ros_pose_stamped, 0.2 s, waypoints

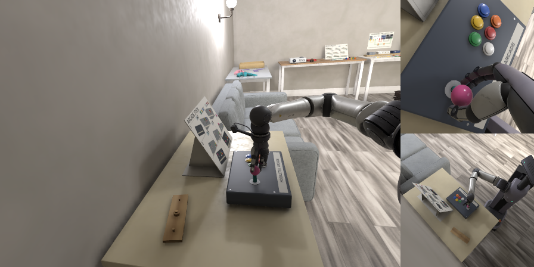R 379 -336 109, 29 46 -84, -45 -71 -55, 39, tips 13 13 105, 20 65 105, 6 65 105, -8 34 55. Base. Camera 542 379 553, 3 -93 -37, -100 0 -9
pose: {position: {x: 0.3787, y: -0.3358, z: 0.1094}, orientation: {x: -0.921, y: 0.266, z: -0.078, w: 0.275}}
gripper: {position: 0.0388}
thumb: {thumb_x: 0.0131, thumb_y: 0.0132, thumb_z: 0.1046}
index: {index_x: 0.0202, index_y: 0.0645, index_z: 0.1054}
middle: {middle_x: 0.0056, middle_y: 0.0646, middle_z: 0.1052}
ring: {ring_x: -0.0083, ring_y: 0.0339, ring_z: 0.0554}
base: {forward: 0.0000, left: 0.0000, turn_left: 0.000}

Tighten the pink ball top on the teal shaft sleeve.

pose: {position: {x: 0.3802, y: -0.3364, z: 0.1087}, orientation: {x: -0.957, y: -0.058, z: 0.014, w: 0.284}}
thumb: {thumb_x: 0.0132, thumb_y: 0.0137, thumb_z: 0.1046}
index: {index_x: 0.0202, index_y: 0.0647, index_z: 0.1054}
ring: {ring_x: -0.0083, ring_y: 0.0338, ring_z: 0.0555}
base: {forward: 0.0000, left: 0.0001, turn_left: 0.000}
